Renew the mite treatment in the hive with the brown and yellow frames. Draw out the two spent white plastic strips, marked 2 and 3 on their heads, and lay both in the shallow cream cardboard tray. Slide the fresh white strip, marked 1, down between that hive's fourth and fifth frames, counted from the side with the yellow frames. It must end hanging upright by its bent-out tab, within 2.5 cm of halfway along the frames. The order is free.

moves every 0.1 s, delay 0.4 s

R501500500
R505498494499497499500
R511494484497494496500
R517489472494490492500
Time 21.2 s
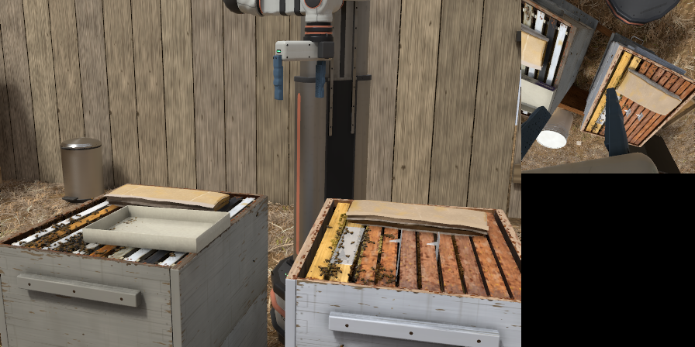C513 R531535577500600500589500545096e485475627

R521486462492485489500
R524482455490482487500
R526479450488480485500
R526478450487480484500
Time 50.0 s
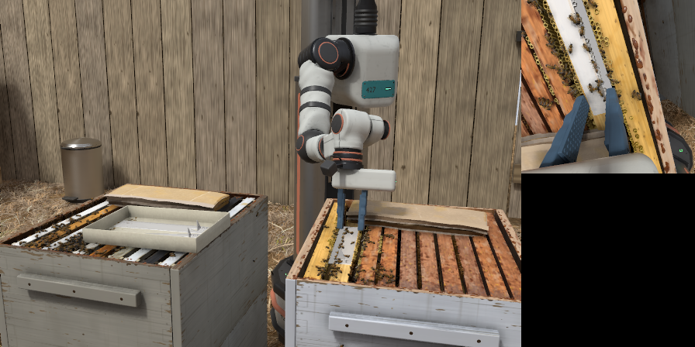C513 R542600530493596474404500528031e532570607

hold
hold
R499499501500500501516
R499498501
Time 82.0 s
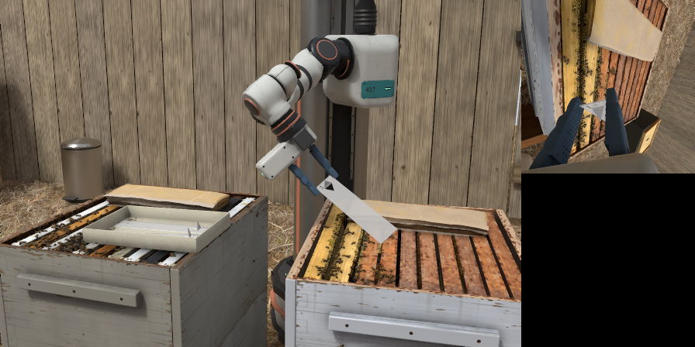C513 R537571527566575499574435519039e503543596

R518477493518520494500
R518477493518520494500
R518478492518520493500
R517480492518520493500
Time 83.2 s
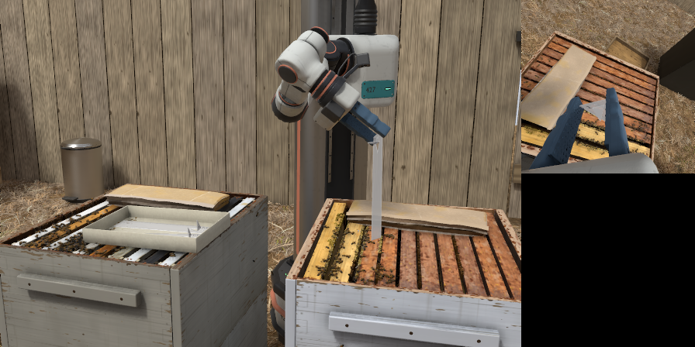C513 R560546516579560487519456413039e516540587

R511503495514514495500
R508503496510510496500
R506502498506507497500
hold
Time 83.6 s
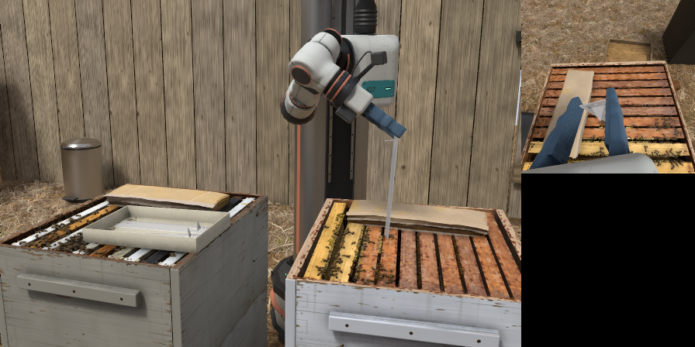C513 R567546512580558482490483402039e521541586

R500499501501501500500
hold
hold
R502501501499499500500
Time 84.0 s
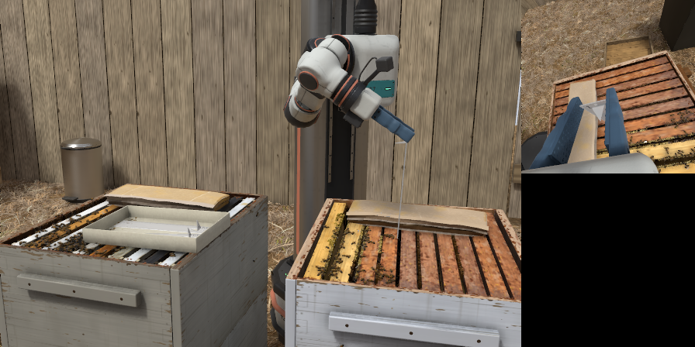C513 R570548510580556478475498403039e523543586

R503502501
R502503501
R501504501
R501506501
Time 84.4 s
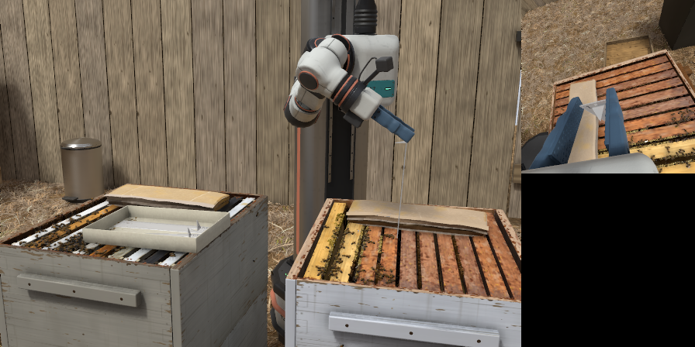C513 R570548510580556479475498403039e523543586

R501509501
R501513501
R501519501
R501528501500500501500
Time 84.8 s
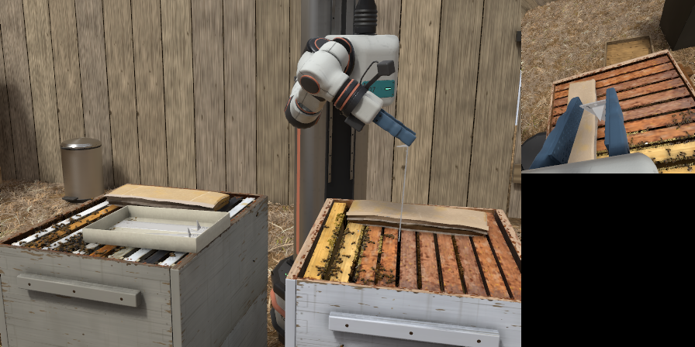C513 R570550510580556479476498403039e524544586

R502534501
R501537501500500501500
R500538501501500502500
R499536501
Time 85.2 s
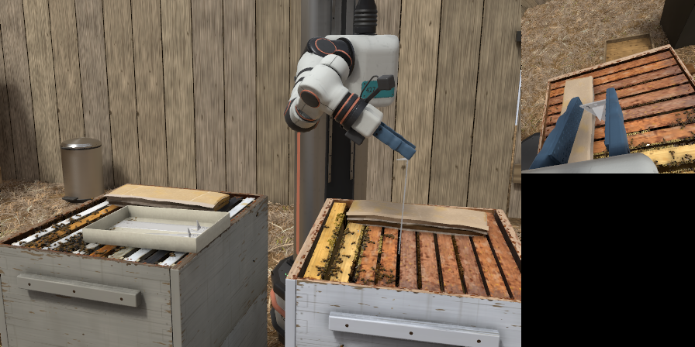C513 R571557510580556479476498403039e524546587

R499532502
R499524502
R500517501500500502500
R500509501
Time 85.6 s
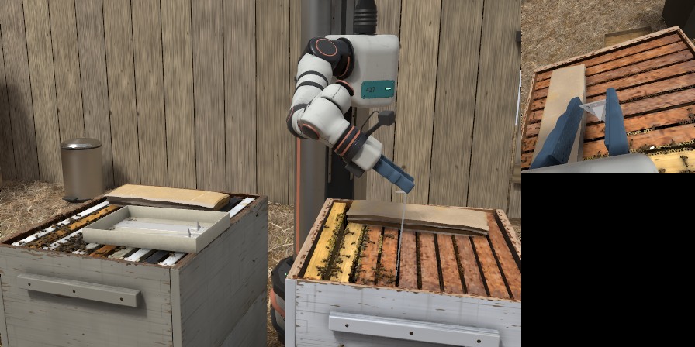C513 R571574510579558480476498403039e525550589

hold
hold
hold
R500500501
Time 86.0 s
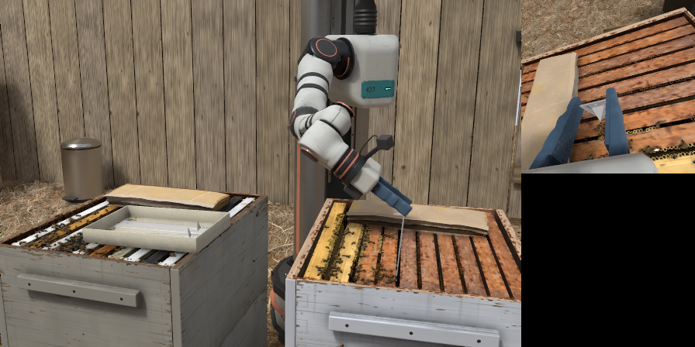C513 R571584510579558479476498403039e527552590

R499502501500501501500
R499504501
R499505501
R500505501
